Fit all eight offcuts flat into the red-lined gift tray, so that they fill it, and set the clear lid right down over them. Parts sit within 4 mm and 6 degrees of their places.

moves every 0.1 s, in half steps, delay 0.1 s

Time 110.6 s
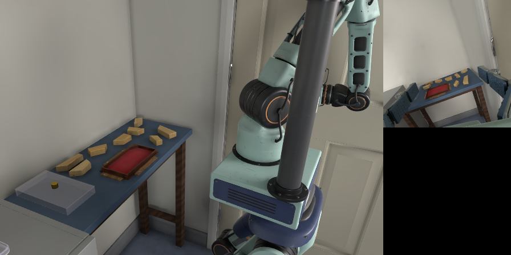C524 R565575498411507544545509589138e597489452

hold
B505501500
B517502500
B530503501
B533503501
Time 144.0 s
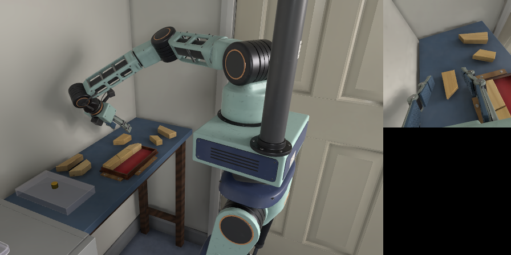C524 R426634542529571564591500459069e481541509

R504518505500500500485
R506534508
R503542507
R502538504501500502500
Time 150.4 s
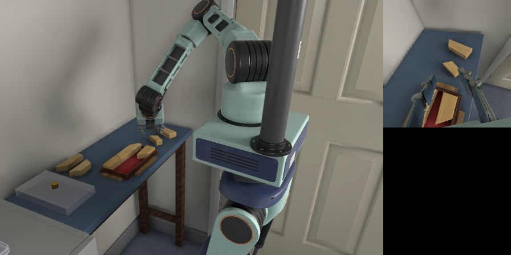C524 R462630530489573568599499517057e515519524

R515506544498458501500
R513508540498462501500
R510510533498470501500
R508512527498476501500
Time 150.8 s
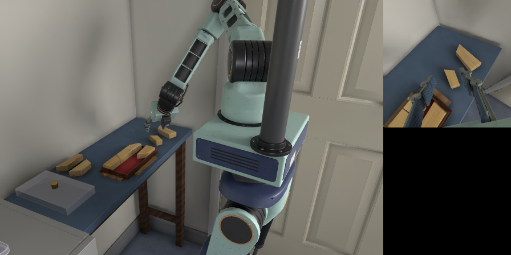C524 R465631540470574561589500545060e532511524

R507514516498484501500
R504510509500492500500
R501506502
hold
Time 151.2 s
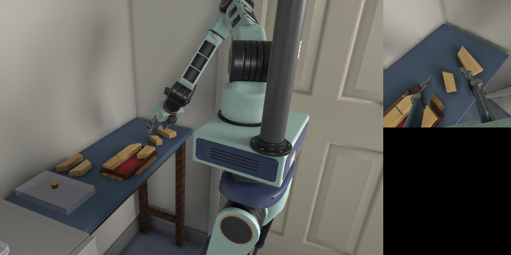C524 R466634543464574557584500554060e538511524

R500500500
hold
R498502501500500500484
R495518504
R493534505
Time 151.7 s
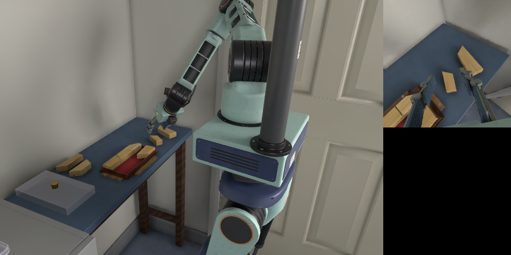C524 R466635543464574557584500554058e538511524

R494540507503500501500
R497536503
R500528500500500500500
R500518500
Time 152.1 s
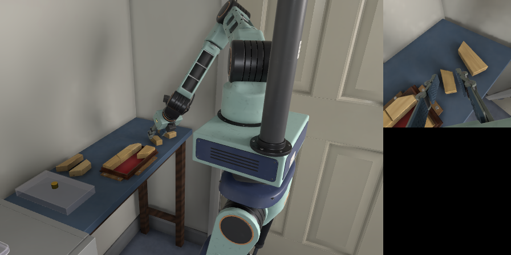C524 R465643544463573558584500554044e537520527

hold
hold
R502500499500500500473
hold
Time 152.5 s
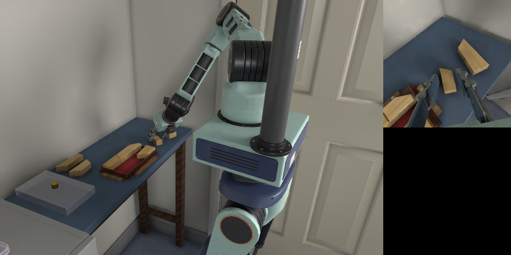C524 R465644544463573557584500554044e537522527

hold
hold
hold
hold
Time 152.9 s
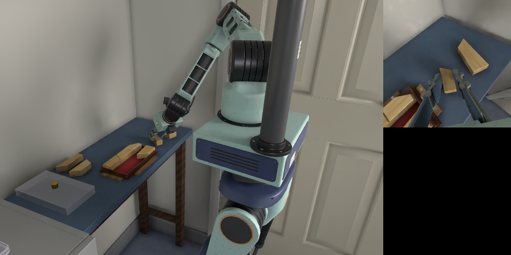C524 R465644544463573557584500554028e537522527

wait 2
R497482493500502500500
R492462482500508500500
R486456463500518500500
R479460443500526500500
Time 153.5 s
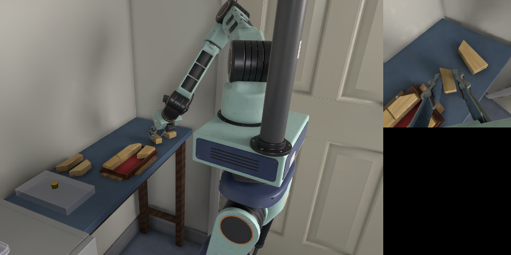C524 R464640542465573558585500552028e536519527

R474468426502532499500
R471476414502536499500
R469484411502540499500
R469490411500540500500
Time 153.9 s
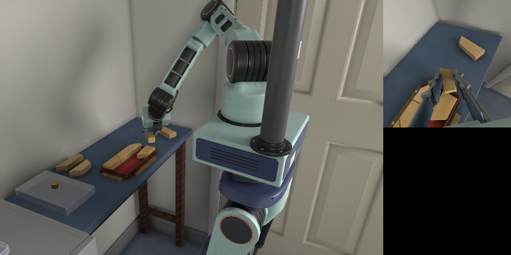C524 R459633527478573565595500531028e520520525

R469494411500540500500
R469498409500542500500
R469504409502540499500
R469508411502538499500
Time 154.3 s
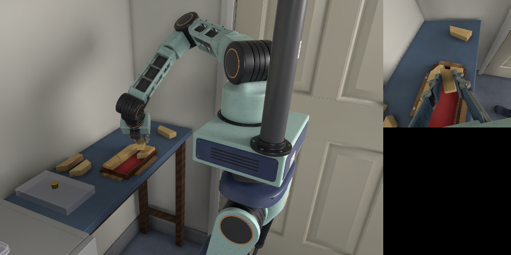C524 R452631507499573568600500501028e498532519

R473512418500536500500e419536444
R475516428500532500500e422510438
R479518443500526500500e436494443
R484520459498518501500e454494455
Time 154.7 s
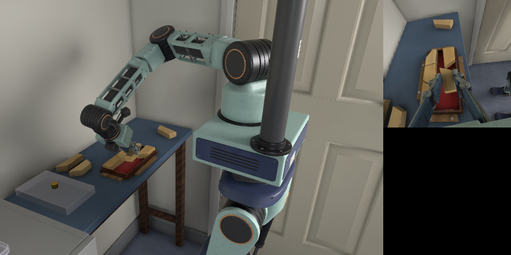C524 R446634489519573566596500473028e478540506

R491518474498512501500e476498476
R495514489498506501500
R498508496
hold
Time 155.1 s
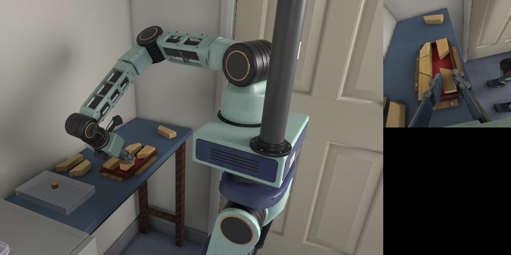C524 R444638483525573564593499464028e471540499

hold
hold
hold
R499504503
R499506503498500501500
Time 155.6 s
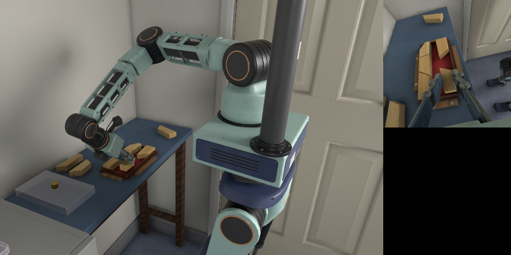C524 R444638483525573563593500464028e471540499

R501508502
R500508500
R500510500
R500510500
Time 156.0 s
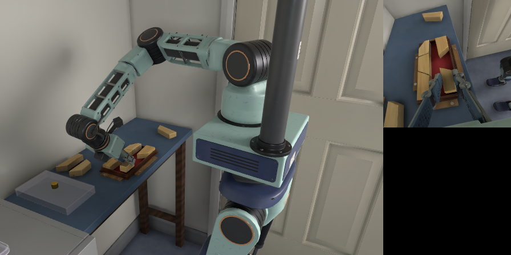C524 R444640483525574563593500464028e471541499

R501510497
R502508495e499516498
R503508492e503522501
R502508495e503516501
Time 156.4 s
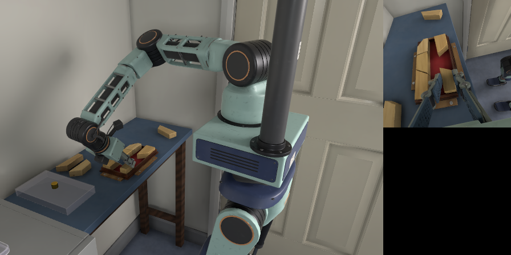C524 R444642483525574563593500464028e471543499

R501506497e499506498
Re500504500
R500502500
hold
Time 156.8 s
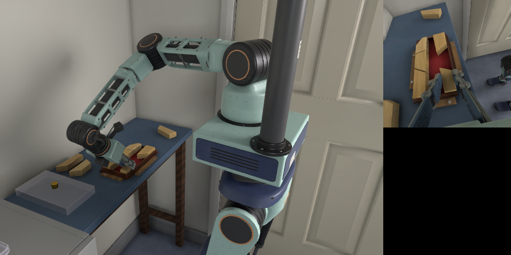C524 R444643482525574563593500464028e471545499

hold
R500502500500500500511
hold
hold
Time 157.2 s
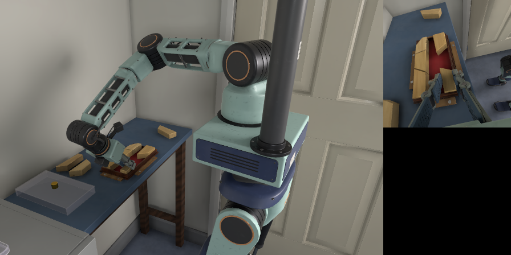C524 R444643482525574563593500464030e471546499

hold
hold
hold
R496482500500500500505
R487464499500500500514
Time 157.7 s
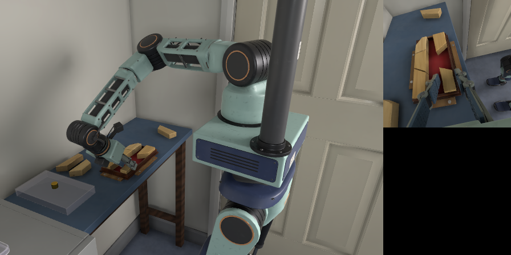C524 R444643482525574563593499464039e471546499

R469454498e485454487
R448454501500498500517
R424460501
R412474499502498499505
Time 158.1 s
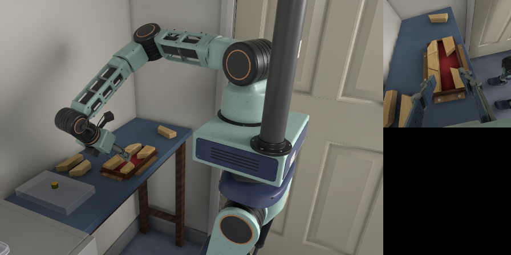C524 R436633482524574563594500465062e469538496

R403484497
R403494497502496499500
R410502500
R419508501501496502500
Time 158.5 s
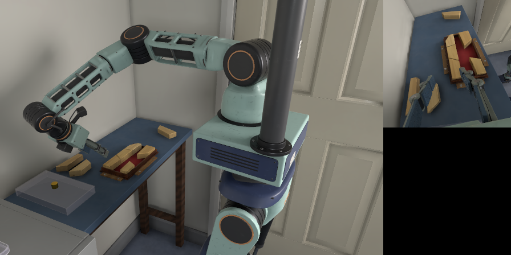C524 R415630482525573564594498466064e461538485

R436512500
R452514499
R470514500
R485514500
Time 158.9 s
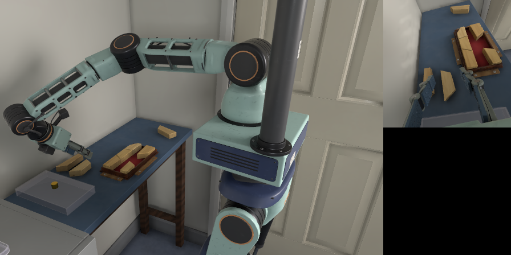C524 R402633482524573564594498466064e456543475

R494508501
hold
hold
hold
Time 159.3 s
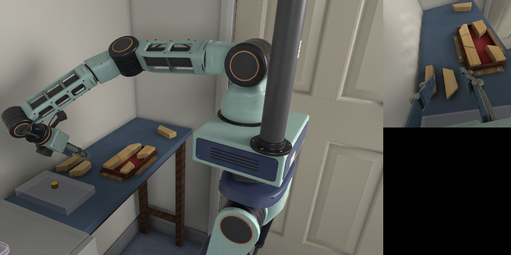C524 R401634482523573565594499467064e455544473

R504518505503500501485
R507536510
R506542508
R502536505
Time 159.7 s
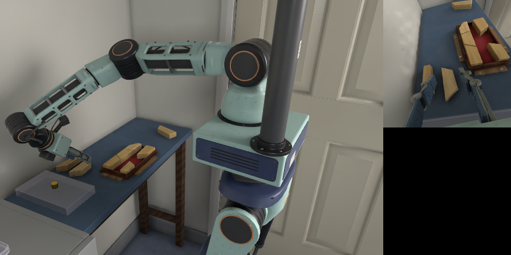C524 R402639483523572565594500467053e455547473

R503526501
R500516500
R498508501
hold
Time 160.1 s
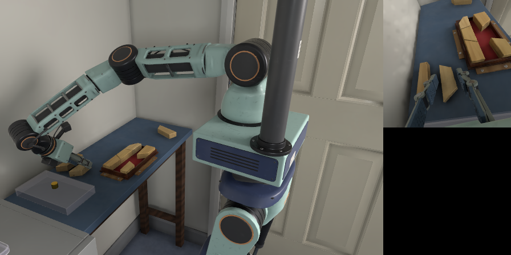C524 R402644484523572565594500467049e455550471

hold
R502500499500500500473
hold
R500500500
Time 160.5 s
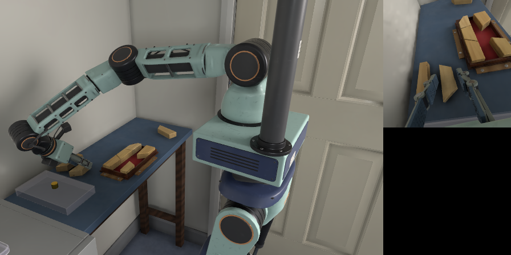C524 R402644484523572565594500467047e455551471

hold
hold
hold
hold
